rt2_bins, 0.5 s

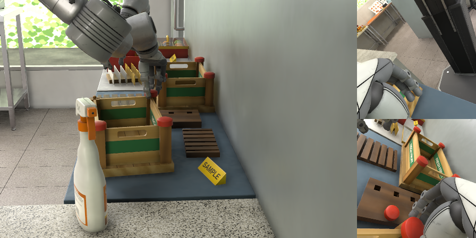R 532 -38 940, 1 0 -100, 56 83 1, 34, tips 14 24 133, 26 74 135, 6 74 135, -12 46 60. L 450 148 992, 0 -1 -100, 71 70 0, 51, tips 13 -17 134, 25 -84 136, 7 -84 135, -11 -44 71. Base. Camera 228 -1401 1336, 26 91 -33, 96 -27 1

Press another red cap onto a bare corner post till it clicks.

0 130 124 150 128 128 128 133 127 122 128 128 136 128 129 136 128 129 125 134 161 89 100 129 128 132 130 128 128 128 128 128 128 128 128 128 128 128 128 128 128 128
